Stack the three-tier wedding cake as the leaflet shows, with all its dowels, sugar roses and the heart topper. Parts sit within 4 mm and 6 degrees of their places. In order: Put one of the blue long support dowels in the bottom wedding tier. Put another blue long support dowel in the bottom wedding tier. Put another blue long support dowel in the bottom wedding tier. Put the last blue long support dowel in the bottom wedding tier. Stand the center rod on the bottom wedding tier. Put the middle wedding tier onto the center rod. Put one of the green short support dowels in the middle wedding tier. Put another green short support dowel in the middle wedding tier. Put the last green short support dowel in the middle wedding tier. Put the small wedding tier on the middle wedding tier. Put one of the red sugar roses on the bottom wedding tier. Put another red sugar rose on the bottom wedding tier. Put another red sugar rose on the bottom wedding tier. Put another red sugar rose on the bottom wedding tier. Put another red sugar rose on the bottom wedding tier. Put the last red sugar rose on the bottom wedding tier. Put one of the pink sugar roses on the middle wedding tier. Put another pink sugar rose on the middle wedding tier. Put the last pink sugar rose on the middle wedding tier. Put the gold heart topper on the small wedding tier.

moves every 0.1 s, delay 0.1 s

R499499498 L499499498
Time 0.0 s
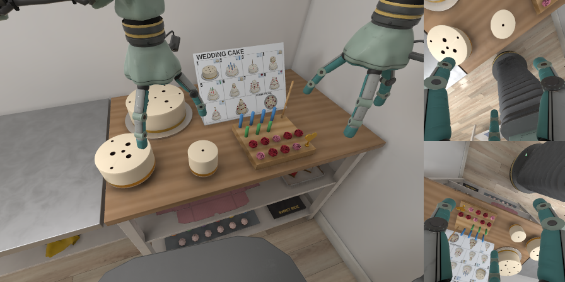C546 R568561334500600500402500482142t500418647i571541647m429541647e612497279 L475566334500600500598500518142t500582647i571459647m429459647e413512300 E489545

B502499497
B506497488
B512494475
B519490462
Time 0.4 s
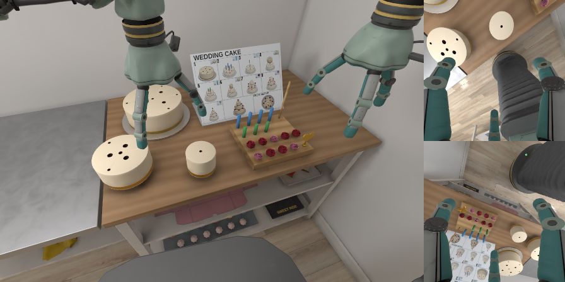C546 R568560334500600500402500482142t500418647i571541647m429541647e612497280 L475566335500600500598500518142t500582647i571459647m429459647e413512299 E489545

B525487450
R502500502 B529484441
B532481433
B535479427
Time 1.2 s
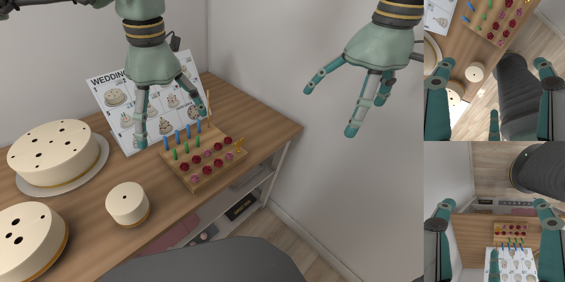C546 R568561334500600500402500482142t500418647i571541647m429541647e613497278 L475566334500600500598500518142t500582647i571459647m429459647e414511299 E489545

B533481430
B530483437
B526485446
B521488457
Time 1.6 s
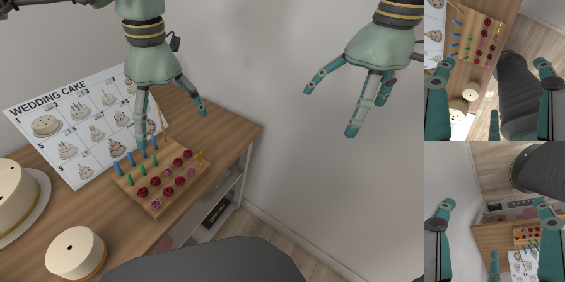C546 R568561333499600500402499482142t500418647i571541647m429541647e612497278 L474566334500600500598500518142t500582647i571459647m429459647e413511299 E489545

B516492468
B509496481
B504498493
hold
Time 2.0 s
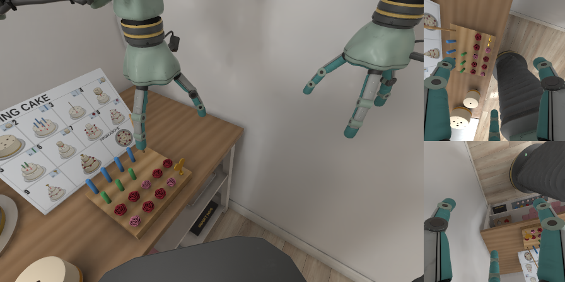C546 R568561333499600500402499482142t500418647i571541647m429541647e611497277 L474566334500600500598500518142t500582647i571459647m429459647e412511298 E489545

hold
hold
hold
hold
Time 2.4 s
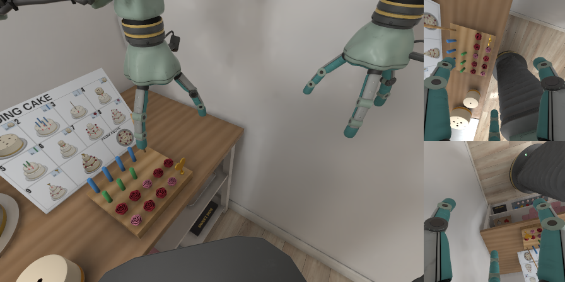C546 R568561334500600500402500482142t500418647i571541647m429541647e612497279 L475566334500600500598500518142t500582647i571459647m429459647e413512300 E489545

hold
hold
hold
R499498498 E504500
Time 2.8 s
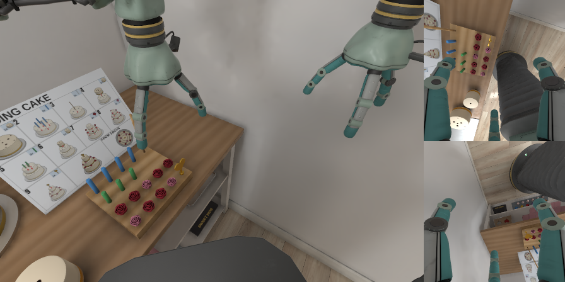C546 R568561334500600500402500482142t500418647i571541647m429541647e612497279 L474566334500600500598500518142t500582647i571459647m429459647e413512300 E489545

E522498
E552495
E587491
E616489
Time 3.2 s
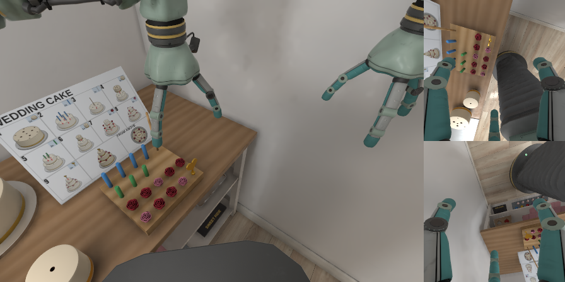C545 R585561320500600500400500499142t500418647i571541647m429541647e619497258 L493567337500600500600500501142t500582647i571459647m429459647e426512313 E498544

E634487
E636487
E623488
E595491
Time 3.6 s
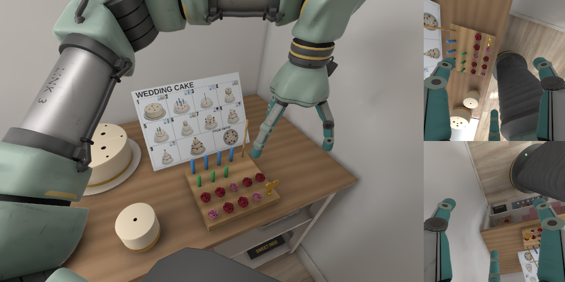C542 R617562268500600500412500547142t500418647i571541647m429541647e618498197 L544568326500600500588500453142t500582647i571459647m429459647e474513336 E527541

E558494
hold
hold
hold
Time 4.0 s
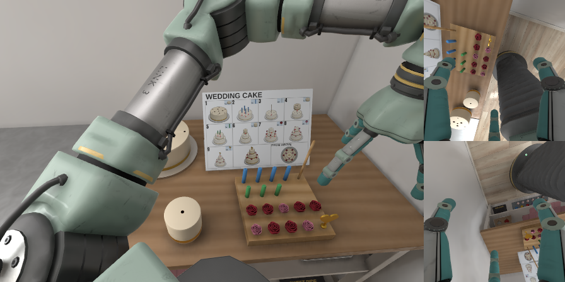C540 R623563235500600500427500568142t500418647i571541647m429541647e605499167 L567568310500600500573500432142t500582647i571459647m429459647e502513338 E542540

hold
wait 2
L491505509t500496500i496502500m504502500
L484512519501500500500t500488500i489506500m511506500
L474521532502500499500t500488500i490506500m510506500
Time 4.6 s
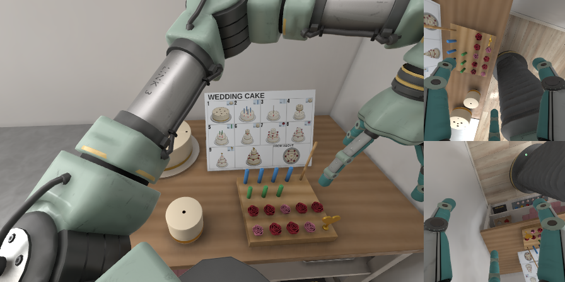C540 R623563235500600500427500569142t500418647i571541647m429541647e605499166 L566569311500600500573500432142t500579647i568460647m432460647e502514339 E542540

L468526539t500490500i491506500m509506500
L464529544502501499500t500494500i491506500m509506500
L464529546503501500500t500495500i490505500m510505500
L464530546503501500500t500495500i490505500m510505500
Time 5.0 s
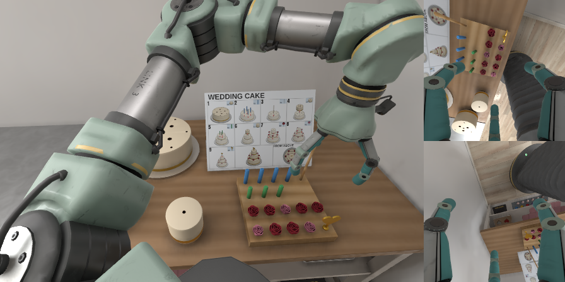C540 R623563235500600500427500569142t500418647i571541647m429541647e605499166 L556578325501600502573501431113t500566647i555468647m445468647e491519347 E542540

R499499499 L465530546503500500500t500494500i490505500m510505500
L465532545503500499500t500492500i490506500m510506500
L465534545t500492500i490506500m510506500
L466537543503501499500t500491500i490506500m510506500
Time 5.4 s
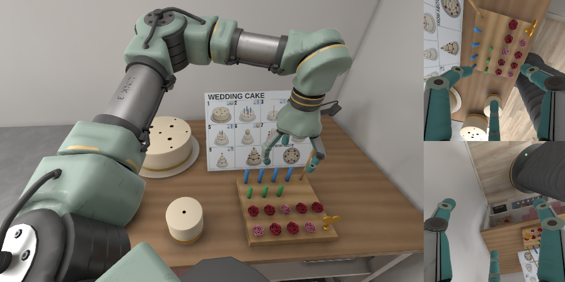C540 R623563235500600500427500569142t500418647i571541647m429541647e605499166 L543591344502600506572503431086t500557647i542476647m458476647e473528355 E542540

L467538542t500492500i490506500m510506500
L470541537503501500500t500492500i489506500m511506500
L474542532t500489500i489506500m511506500
L482538521502500499500t500488500i489507500m511507500
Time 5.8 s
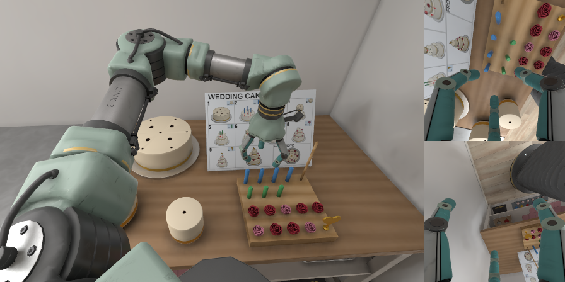C540 R623563235500600500427500569142t500418647i571541647m429541647e606499166 L534606358502600509572504430060t500546647i530483647m470483647e463537358 E542540

L489530512502500499500t500488500i495503500m505503500
L495518504t500487500i495503500m505503500
Lt500487500
Lt500489496i484509493m516509493
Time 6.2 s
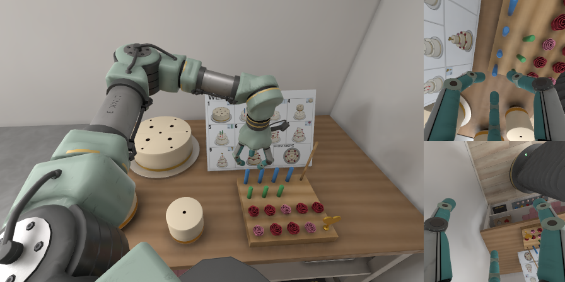C540 R623563235500600500427500569142t500418647i571541647m429541647e605499166 L531614361503599510572505430041t500531647i523487647m477487647e460541359 E542540

Lt500497499i499501499m501501499
Lt500499501
Lt500501502i507496503m493496503
hold
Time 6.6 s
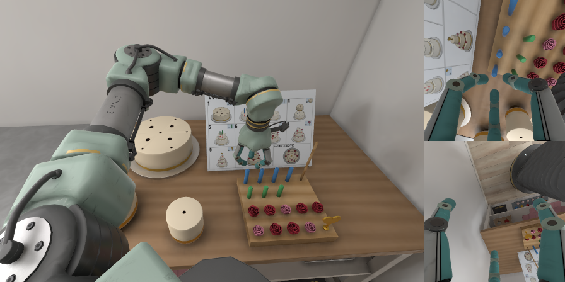C540 R623563235500600500427500569142t500418647i571541647m429541647e605499166 L531614361503599510572505430032t500525647i520488646m480488646e460542359 E542540

L499498499
L499497499
hold
hold
hold
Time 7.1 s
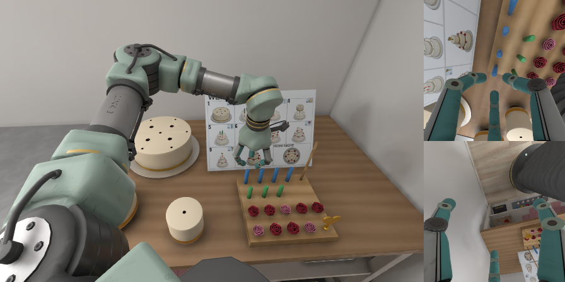C540 R623563235500600500427500569142t500418647i571541647m429541647e605499166 L531614361503599510572505430034t500525647i522488647m478488647e460541359 E542540

L496507501500499500500t500495500i496502500m504502500
L494516503500498500500
L494524503t500494500i495503500m505503500
L496525502500498500500t500494500i495503500m505503500
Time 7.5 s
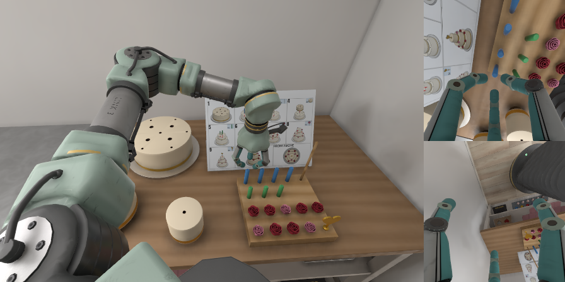C540 R623563235500600500427500569142t500418647i571541647m429541647e605499166 L530617362503599510573505431027t500521647i519489647m481489647e460543360 E542540

L498525500t500494500i495503500m505503500
L499522500t500494500i495503500m505503500
L499514499t500494500i495503500m505503500
L499506499t500494500i495503500m505503500
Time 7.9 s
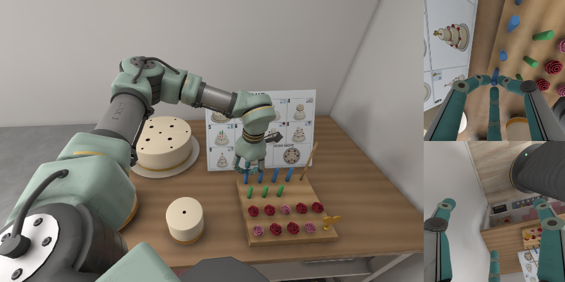C540 R623563235500600500427500569142t500418647i571541647m429541647e605499166 L529627362502599510573505432012t500513647i513493647m487493647e460549360 E542540

Lt500499499i499501499m501501499
Lt500495497i492504496m507504496
Lt500490494i486508491m513508491
Lt500487493i483510489m517510489
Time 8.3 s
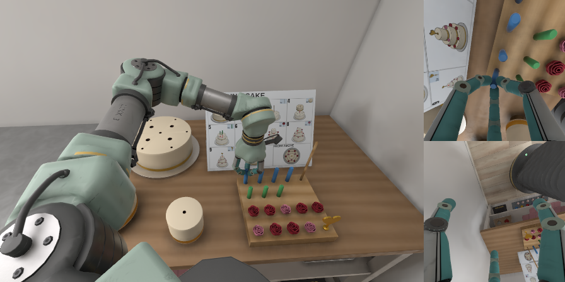C540 R623563235500600500427500569142t500418647i571541647m429541647e605499166 L529627362502599510573505432009t500512647i512493647m488493647e460549360 E542540

hold
L499493499i484509490m516509490
L499482499
L499471500
L498465501
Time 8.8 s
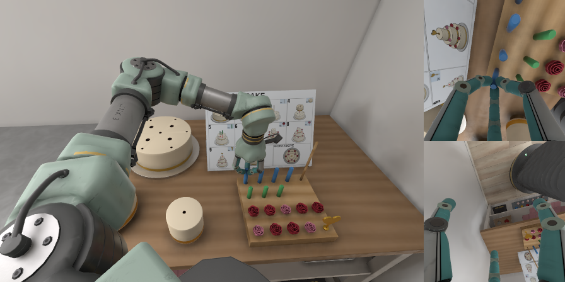C540 R623563235500600500427500569142t500418647i571541647m429541647e605499166 L529625362502599510573505432008t500511646i511494646m489494646e460548360 E542540

L491464505500499500500
L480466512500498500500
L467468520500497500500
L456471527500497500500
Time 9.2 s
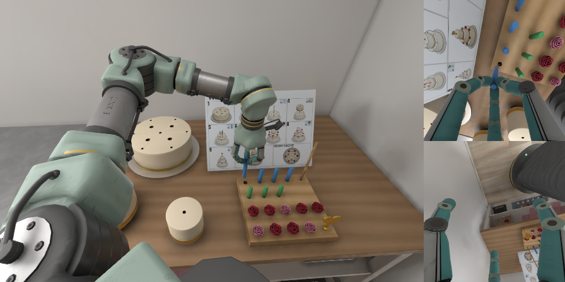C540 R623563235500600500427500569142t500418647i571541647m429541647e605499166 L527614364503599510574505433008t500511646i511494646m489494646e456542359 E542540

L449473531500496500500
L446476533500496500500
L445479534500496501500
L445481534500496501500
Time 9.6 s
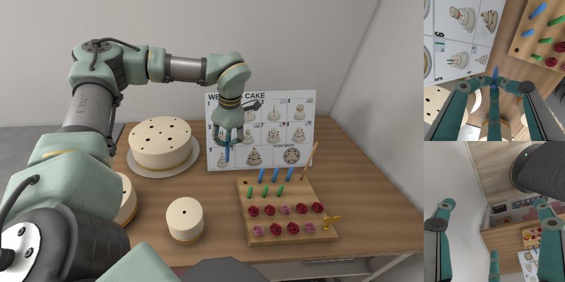C540 R623563235500600500427500569142t500418647i571541647m429541647e606499166 L511604375502599510577505436008t500511646i511494646m489494646e440539357 E542540

L445483534500496501500
L445484534500495500500
L444485534500495500500
L444487535500495500500
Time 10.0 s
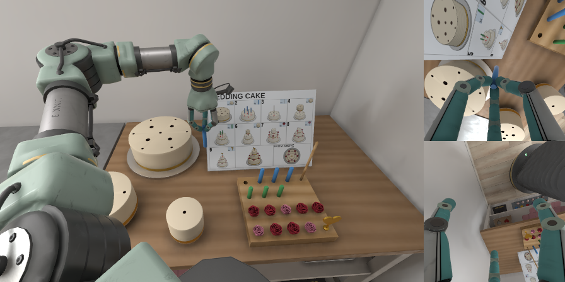C540 R623563235500600500427500569142t500418647i571541647m429541647e606499166 L490598389502599510581505441008t500511646i511494646m489494646e424540351 E542540

L444488535501496501500
L444489535501496501500
L444489535501496501500
L444490535500495500500
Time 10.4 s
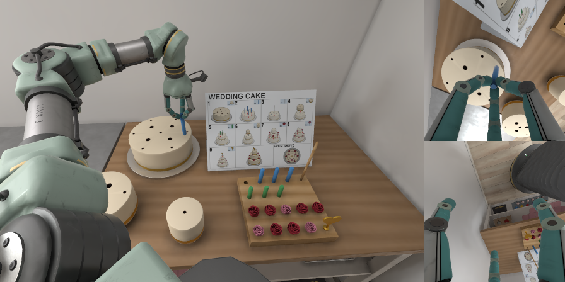C540 R623562235500600500427500569142t500418647i571541647m429541647e606499166 L473594401501599510583505445008t500511646i511494646m489494646e419541349 E542540

L444492535500495500500
L444494535501496501500
L448497533501496501500
L453501530501496501500
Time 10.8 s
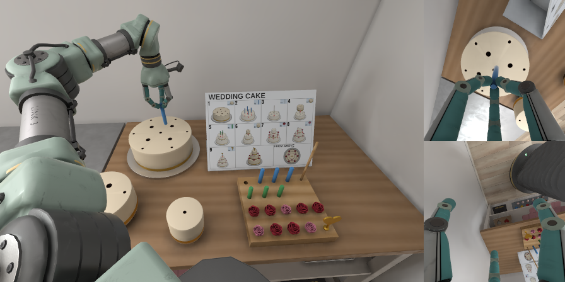C540 R624562235500600500427500569142t500418647i571541647m429541647e606499166 L453592414501600510586504450008t500511646i511494646m489494646e417541348 E542540

L464506523
L477511514501498501500
L489511506
L496506502
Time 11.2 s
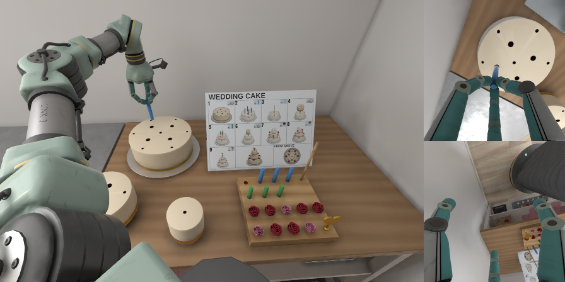C540 R624562235500600500427500569142t500418647i571541647m429541647e606499166 L439595424500599510588505453008t500511646i511494646m489494646e421542350 E542540

hold
hold
hold
hold
hold
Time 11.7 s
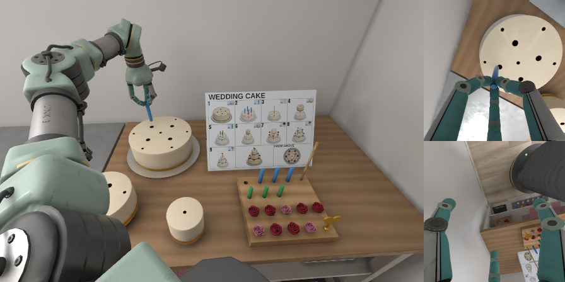C540 R624562235500600500427500569142t500418647i571541647m429541647e606499166 L438596425499599511588506453008t500511646i511494646m489494646e421542350 E542540

L501498497
hold
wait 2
L500504495498500500500
L499510493496500501500
